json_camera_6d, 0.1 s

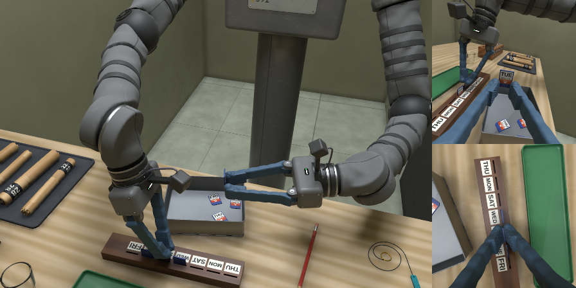R -96 191 668, 24 86 45, -25 50 -83, 1. L 31 79 704, -99 6 12, 5 -61 79, 18. Camera 613, 0 -79 -61
{"right": {"position": [-0.096, 0.191, 0.668], "rotation": [0.938, -0.089, -0.335, -0.248, 0.501, -0.829], "gripper": 0.001}, "left": {"position": [0.031, 0.079, 0.704], "rotation": [-0.121, -0.788, -0.604, 0.053, -0.613, 0.788], "gripper": 0.018}}

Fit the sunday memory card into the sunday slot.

{"right": {"position": [-0.096, 0.192, 0.670], "rotation": [0.938, -0.088, -0.336, -0.250, 0.500, -0.829], "gripper": 0.000}, "left": {"position": [0.031, 0.079, 0.704], "rotation": [-0.121, -0.788, -0.604, 0.053, -0.613, 0.789], "gripper": 0.015}}
